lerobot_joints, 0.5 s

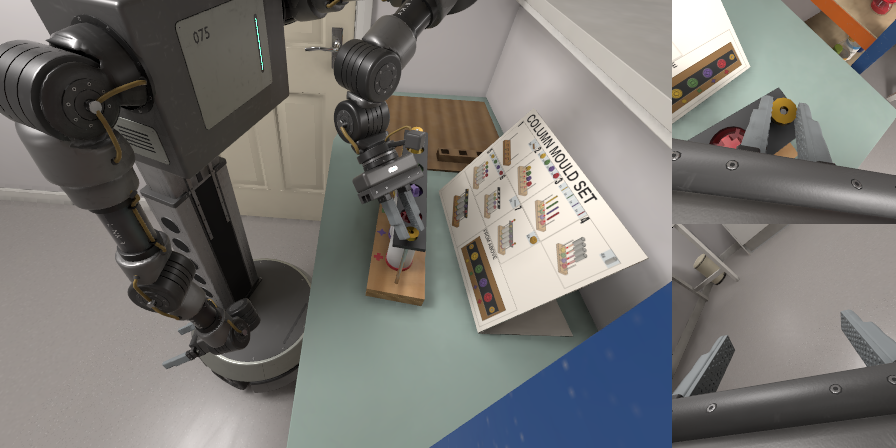R joints -2 6 -22 34 -68 -106 80, 16 -327 587, -71 -60 -37, -47 79 -39, 110. L joints 105 -2 -112 118 -59 -47 -6, 511 -72 1061, 65 -40 -64, -53 -85 0, 24. Torso joints 803. Base. Camera 541 -473 1487, -26 62 -74, 91 42 2
{"right_j1.pos": -1.9, "right_j2.pos": 5.9, "right_j3.pos": -21.6, "right_j4.pos": 33.9, "right_j5.pos": -68.2, "right_j6.pos": -106.3, "right_j7.pos": 80.3, "right_grip.pos": 100, "left_j1.pos": 104.9, "left_j2.pos": -1.7, "left_j3.pos": -112.2, "left_j4.pos": 118.0, "left_j5.pos": -58.6, "left_j6.pos": -46.9, "left_j7.pos": -6.3, "left_grip.pos": 22, "t1.pos": 803.2, "forward.pos": 0.0, "left.pos": 0.0, "turn_left.pos": 0.0}

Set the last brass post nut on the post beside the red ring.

{"right_j1.pos": -1.9, "right_j2.pos": 6.0, "right_j3.pos": -21.6, "right_j4.pos": 33.9, "right_j5.pos": -68.1, "right_j6.pos": -106.2, "right_j7.pos": 80.3, "right_grip.pos": 100, "left_j1.pos": 104.9, "left_j2.pos": -1.7, "left_j3.pos": -112.2, "left_j4.pos": 118.0, "left_j5.pos": -58.7, "left_j6.pos": -46.9, "left_j7.pos": -6.3, "left_grip.pos": 34, "t1.pos": 803.3, "forward.pos": -0.2, "left.pos": 0.0, "turn_left.pos": 0.0}
